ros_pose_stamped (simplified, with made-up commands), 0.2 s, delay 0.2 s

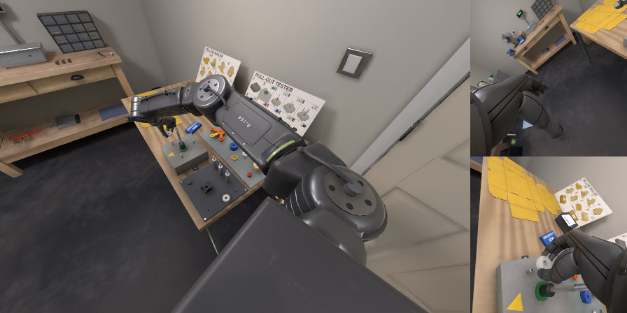R 699 -265 132, 0 0 -100, 57 -82 0, 23, tips 12 21 105, 21 56 106, 5 57 105, -8 36 47, -18 36 42. L 501 202 342, 0 0 -100, -100 0 0, 81, tips 13 10 103, 18 -89 104, 3 -90 105, -11 -90 102, -24 -88 86. Base. Head -48 49. Camera 107 -58 594, 44 -49 -75, -74 -67 0
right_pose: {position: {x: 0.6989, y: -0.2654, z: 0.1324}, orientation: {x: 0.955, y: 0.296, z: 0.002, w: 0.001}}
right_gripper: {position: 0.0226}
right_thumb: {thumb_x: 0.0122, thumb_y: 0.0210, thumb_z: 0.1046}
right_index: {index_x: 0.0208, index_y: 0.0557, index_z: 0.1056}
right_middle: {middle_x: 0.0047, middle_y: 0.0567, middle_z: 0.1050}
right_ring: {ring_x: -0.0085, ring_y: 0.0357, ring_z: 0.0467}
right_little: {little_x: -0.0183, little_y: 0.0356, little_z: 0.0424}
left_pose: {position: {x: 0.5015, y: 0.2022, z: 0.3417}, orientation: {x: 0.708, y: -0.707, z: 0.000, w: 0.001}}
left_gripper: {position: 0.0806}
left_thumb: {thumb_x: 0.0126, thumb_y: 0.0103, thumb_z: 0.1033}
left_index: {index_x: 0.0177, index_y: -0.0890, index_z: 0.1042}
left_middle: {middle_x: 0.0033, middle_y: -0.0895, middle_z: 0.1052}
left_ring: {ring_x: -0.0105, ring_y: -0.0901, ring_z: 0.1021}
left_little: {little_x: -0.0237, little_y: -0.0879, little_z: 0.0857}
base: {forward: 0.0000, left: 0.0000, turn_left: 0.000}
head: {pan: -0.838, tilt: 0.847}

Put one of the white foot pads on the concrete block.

right_pose: {position: {x: 0.6990, y: -0.2662, z: 0.0989}, orientation: {x: 0.955, y: 0.297, z: 0.003, w: 0.001}}
right_gripper: {position: 0.0078}
right_thumb: {thumb_x: 0.0143, thumb_y: 0.0407, thumb_z: 0.0988}
right_index: {index_x: 0.0182, index_y: 0.0448, index_z: 0.1025}
right_middle: {middle_x: 0.0053, middle_y: 0.0490, middle_z: 0.1023}
right_ring: {ring_x: -0.0087, ring_y: 0.0355, ring_z: 0.0469}
right_little: {little_x: -0.0179, little_y: 0.0351, little_z: 0.0427}
left_pose: {position: {x: 0.5015, y: 0.2023, z: 0.3417}, orientation: {x: 0.708, y: -0.707, z: 0.000, w: 0.001}}
base: {forward: -0.0001, left: 0.0000, turn_left: 0.000}
head: {pan: -0.837, tilt: 0.846}
